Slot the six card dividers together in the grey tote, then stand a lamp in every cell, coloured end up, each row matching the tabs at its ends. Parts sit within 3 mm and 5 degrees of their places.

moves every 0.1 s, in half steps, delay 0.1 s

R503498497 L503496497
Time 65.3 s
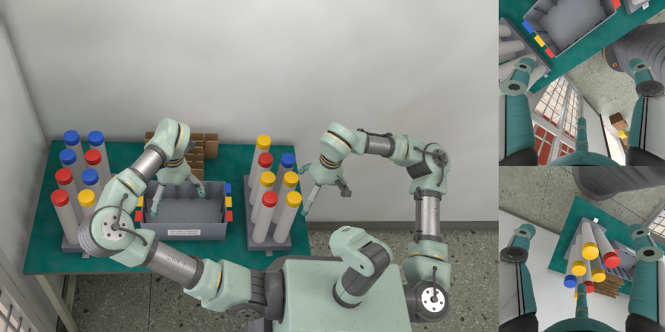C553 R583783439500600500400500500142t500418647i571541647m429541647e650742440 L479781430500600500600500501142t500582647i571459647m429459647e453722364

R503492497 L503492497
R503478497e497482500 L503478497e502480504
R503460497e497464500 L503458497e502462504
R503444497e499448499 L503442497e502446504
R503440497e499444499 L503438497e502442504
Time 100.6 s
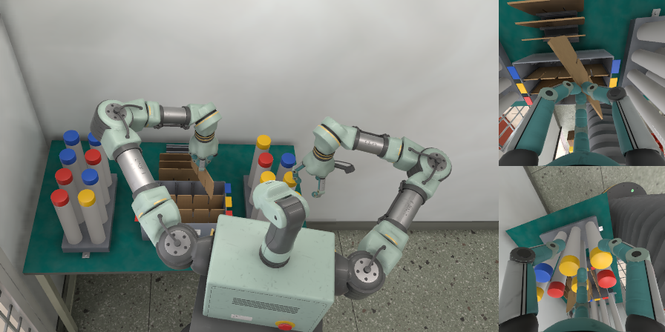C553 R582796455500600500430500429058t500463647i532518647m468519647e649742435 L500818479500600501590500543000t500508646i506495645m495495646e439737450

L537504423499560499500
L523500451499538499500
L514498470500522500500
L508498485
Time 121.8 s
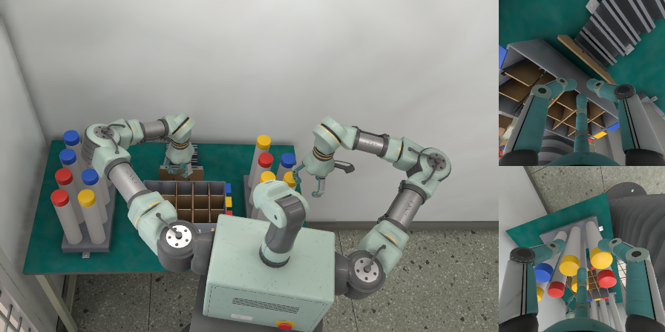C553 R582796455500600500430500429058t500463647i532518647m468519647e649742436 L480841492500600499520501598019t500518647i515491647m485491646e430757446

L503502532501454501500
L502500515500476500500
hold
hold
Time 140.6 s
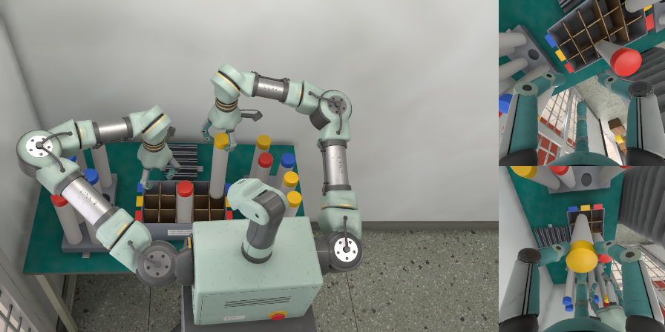C553 R508772472501600499449500414041t500472646i524514646m474514646e576724462 L462795452501600500600499508057t500537646i531482647m469481647e405729411

R347506467 L340498507
R374506454 L346500507
R407504451i473487485 L357498506
R441502461 L383498505e484510458
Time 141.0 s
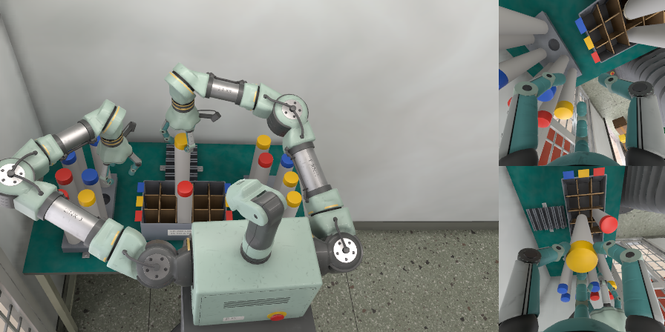C553 R480773468501600500449500414041t500472646i524514646m474514646e549724455 L434795454501600500600499508057t500537646i531482647m469481647e395734395

R467500473 L412496505
L445496501
L469496502
R503498497
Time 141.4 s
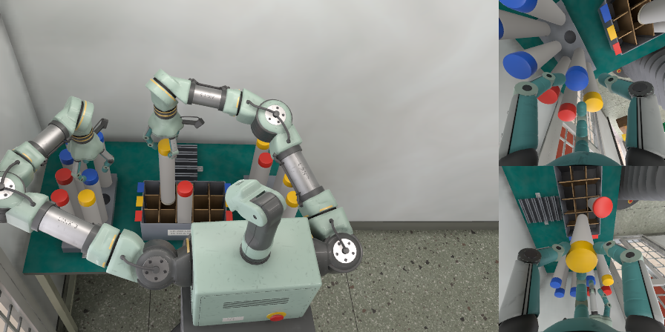C553 R472774463500600500449500414041t500472646i524514646m474514646e541725451 L417796455501600500600499508057t500537646i531482647m469481647e392735389

L496498499
hold
hold
Rt500520491i474486486m528486486
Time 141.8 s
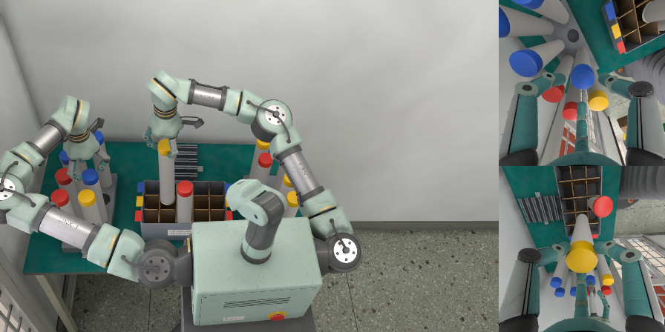C553 R472774463500600500449500414041t500472646i524514646m474514646e541725451 L414796455500600500600500508057t500537646i531482647m469481647e392736388

hold
hold
hold
hold
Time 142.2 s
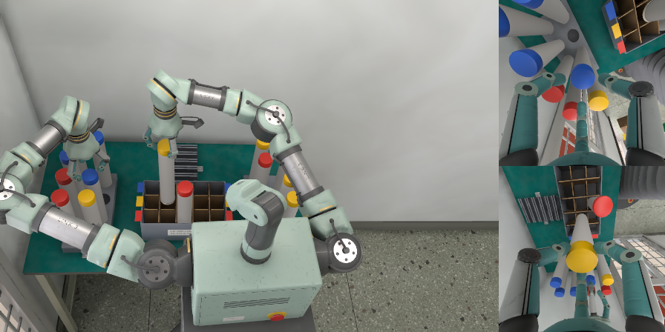C553 R472774463500600500449500414041t500472646i524514646m474514646e541725451 L414796455500600500600500508057t500537646i531482647m469481647e392736388

R506496497
hold
L506496497
hold
hold
L503496497
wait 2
L501496499
hold
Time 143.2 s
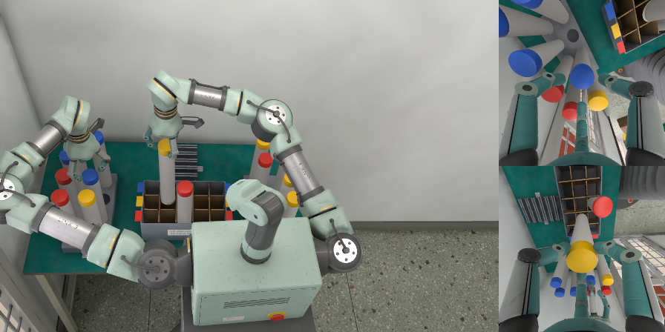C553 R472774463500600500449500414041t500472646i524514646m474514646e541725451 L415796455500600500600500508057t500537646i531482647m469481647e392736388

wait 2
R504508496 L503516497
R504520496 L504534498
R504536496m528487485 L504548498
R503546497 L503550500t500496500i496502500m504502500
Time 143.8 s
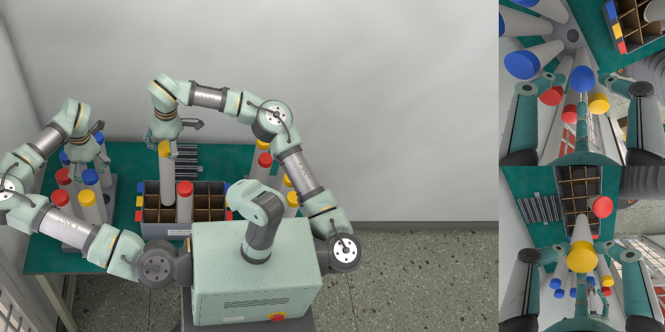C553 R472776463500600500449500414041t500472646i524514646m474514646e542726452 L415799455500600500600500508057t500537646i531482647m469481647e392737388

R503566497e500556518 L503540500t500495500i496503500m504503500
R503584497 L503526497i496503500m504503500
R503602497 L503512497t500495500i496503500m504503500
R503608497 Lt500495500i495502500m504503500
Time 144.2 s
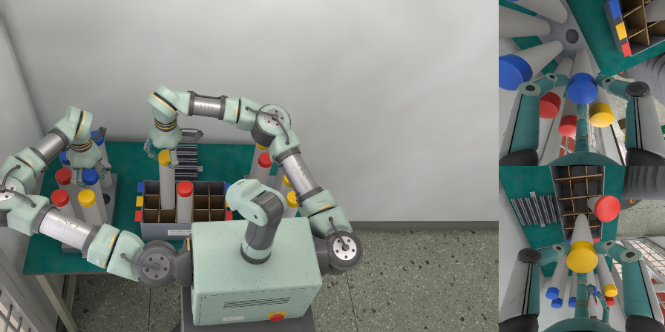C553 R472788463500600500449500414041t500472646i524514646m474515646e542734455 L415806455500600500600500508048t500532646i528484647m472484647e391740389

R504592496 Lt500498500i495502500m504503500
R503568497 Lt500496499i494503498m506503498
R503542497 Lt500488496i484510493m516509493
R501526499 Lt500480492i475515487m526514487
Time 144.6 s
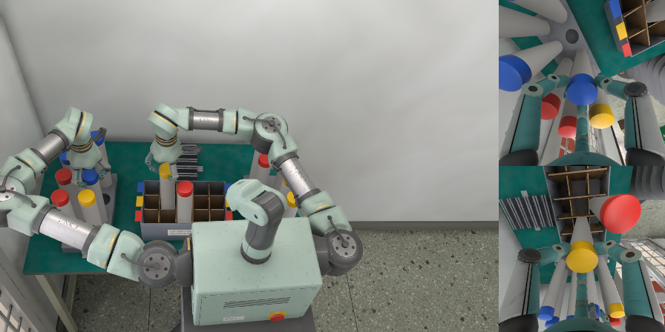C553 R472803463500600500449500414041t500472646i524514646m474515646e543745458 L415806455500600500600500508043t500530647i525485647m474485647e391740389

R503516497i473487486m528486486 Lt500478490i474515485m527515485
R504508498 Li474515486
Lt500479491
L504494498
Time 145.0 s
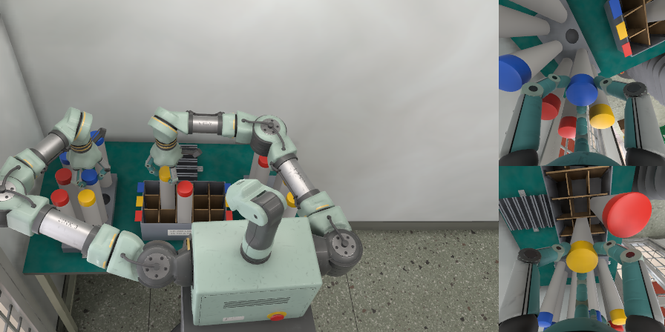C553 R472807463500600500449500414041t500473646i524514646m474515646e543748458 L415807455500600500600500508041t500529646i525486646m475485646e391740389

R503498497 L504480498m525516486
Rt500515494i479490490m521489490 L504458498
Rt500505499i492496498m508496498 L501418499
Rt500499500i501500500m499500500 L503380500
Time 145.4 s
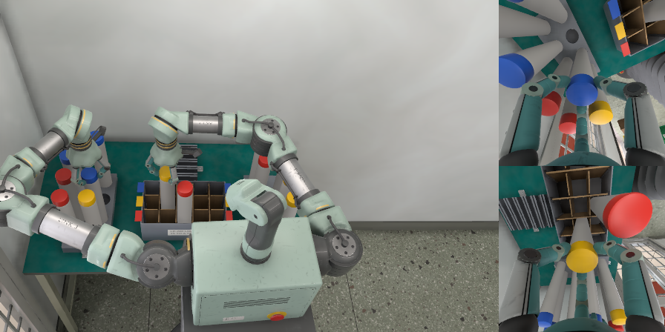C553 R472807463500600500449500414041t500472646i524514646m474515646e543748458 L415803455500600500600500508041t500529646i524486646m475485646e391739389

Rt500498500i502501500m499501500 L507352501
R504494496t500497500i502501500m498501500 L517348505
R504478498t500497500i502502500m498502500 L542374522
R506458497 L572410543
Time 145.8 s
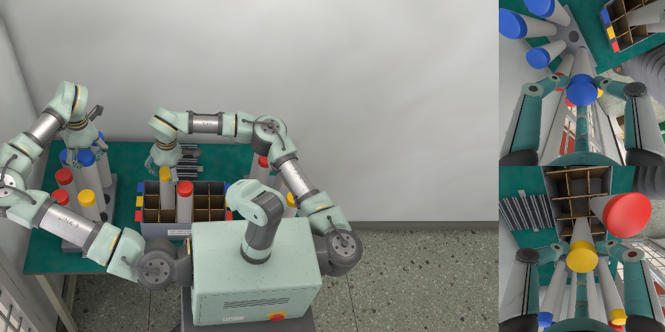C553 R472807463500600500449500414047t500469646i527516647m472516646e543748458 L416780456500600500600500508041t500529646i524486646m475485646e394730389

R513438498500498500500i501501500m499501500 L606450568e559444593
R528432499500492500500t500497500i504502500m498501500 L629478584
R564446501500480500500t500497500 L646492589
R603470502500468500500t500497500 L654498583
